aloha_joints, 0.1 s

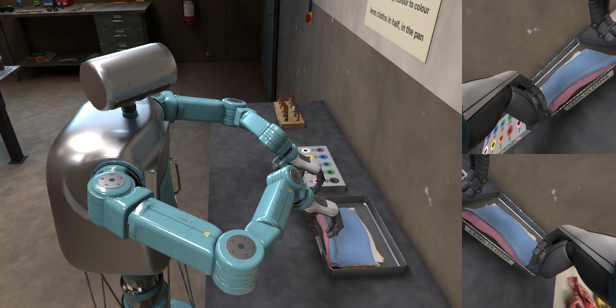R joints 85 33 -85 103 41 -77 73, 571 -114 123, 7 0 -100, 100 0 7, 20, tips 15 29 124, 21 64 125, 4 64 125. L joints 79 25 -77 99 36 -84 71, 570 78 122, 7 0 -100, -100 -1 -7, 26, tips 15 -26 124, 21 -67 126, 4 -67 125. Torso joints 313. Base. Camera 318 -861 846, 1 85 -52, 100 -2 -3
[1.378, 0.443, -1.341, 1.732, 0.628, -1.464, 1.235, 0.27, 0.015, -0.026, 0.124, 0.021, -0.067, 0.126, 0.004, -0.067, 0.125, 1.489, 0.574, -1.480, 1.789, 0.721, -1.346, 1.279, 0.21, 0.015, 0.029, 0.124, 0.021, 0.064, 0.125, 0.004, 0.064, 0.125, 0.313, 0.000, 0.000, 0.000]

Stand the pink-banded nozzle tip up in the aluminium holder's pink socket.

[1.377, 0.449, -1.340, 1.739, 0.629, -1.464, 1.236, 0.27, 0.015, -0.026, 0.124, 0.021, -0.067, 0.126, 0.004, -0.068, 0.125, 1.491, 0.570, -1.481, 1.791, 0.719, -1.351, 1.282, 0.21, 0.015, 0.029, 0.124, 0.021, 0.064, 0.125, 0.004, 0.064, 0.126, 0.313, -0.001, 0.007, -0.006]
